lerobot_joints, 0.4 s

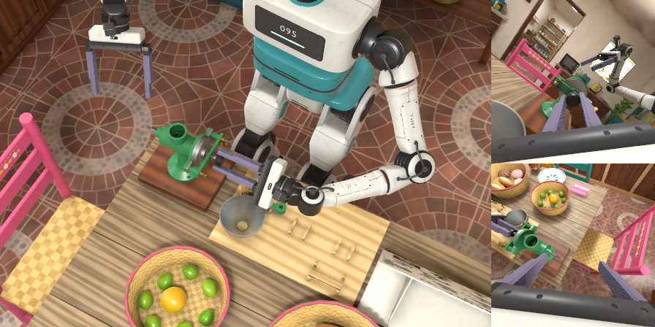R joints 63 61 -26 114 -94 102 18, 477 -293 279, 43 25 -87, 44 -90 -5, 128. L joints 29 38 -42 99 -49 47 -33, 457 -6 164, 10 -99 0, -66 -7 75, 32. Torso joints 315. Base. Camera 1127 524 1664, -41 -27 -87, -55 84 -1
{"right_j1.pos": 63.4, "right_j2.pos": 61.1, "right_j3.pos": -26.4, "right_j4.pos": 113.6, "right_j5.pos": -94.0, "right_j6.pos": 102.4, "right_j7.pos": 17.9, "right_grip.pos": 100, "left_j1.pos": 29.2, "left_j2.pos": 38.5, "left_j3.pos": -41.9, "left_j4.pos": 98.8, "left_j5.pos": -48.6, "left_j6.pos": 46.5, "left_j7.pos": -33.4, "left_grip.pos": 25, "t1.pos": 314.7, "forward.pos": 0.0, "left.pos": 0.0, "turn_left.pos": 0.0}

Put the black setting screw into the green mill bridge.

{"right_j1.pos": 63.4, "right_j2.pos": 61.1, "right_j3.pos": -26.4, "right_j4.pos": 113.6, "right_j5.pos": -94.0, "right_j6.pos": 102.4, "right_j7.pos": 17.9, "right_grip.pos": 100, "left_j1.pos": 29.5, "left_j2.pos": 37.9, "left_j3.pos": -42.4, "left_j4.pos": 98.8, "left_j5.pos": -49.1, "left_j6.pos": 46.0, "left_j7.pos": -33.1, "left_grip.pos": 17, "t1.pos": 314.7, "forward.pos": 0.0, "left.pos": 0.0, "turn_left.pos": 0.0}
